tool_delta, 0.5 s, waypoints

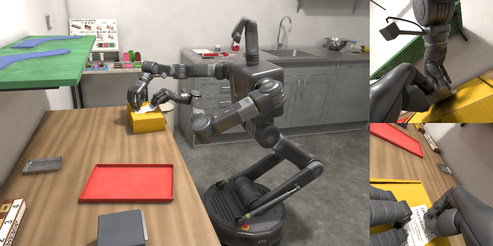R -225 502 1271, -7 99 -15, -47 -16 -87, 0, tips 13 40 124, 22 49 125, 4 50 125, -13 50 122, -28 53 109. L -150 488 1300, -81 53 -24, 48 84 23, 0, tips 14 -43 124, 19 -52 126, 3 -54 125, -12 -47 120, -27 -49 110. Base. Camera 595, 1 42 91, 100 -2 0

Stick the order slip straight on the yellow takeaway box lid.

R501501501500500500500t500504499i499501500m500500501l500500500 L499500500500500500500t503482492i500518492m501508496r500501500l500500500 B500501500
